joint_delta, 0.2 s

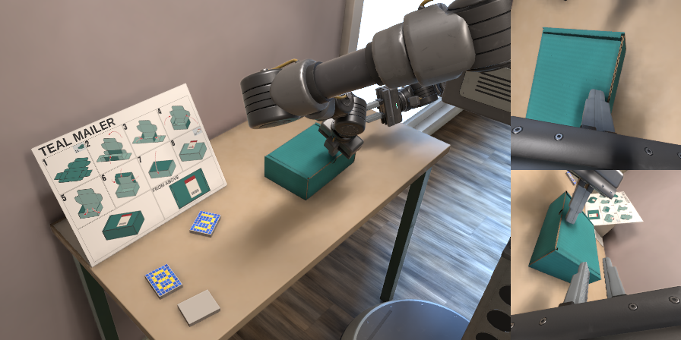R joints 40 44 -113 93 38 13 -24, 432 -127 129, 49 85 -19, 36 0 93, 22. L joints 60 19 -112 105 -28 -49 52, 423 18 90, 36 -36 -86, -92 3 -39, 0. Torso joints 924. Camera -104 973 875, 51 -60 -62, -76 -65 0

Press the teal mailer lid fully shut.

R502502500504499498499500 L501500502501496500503500
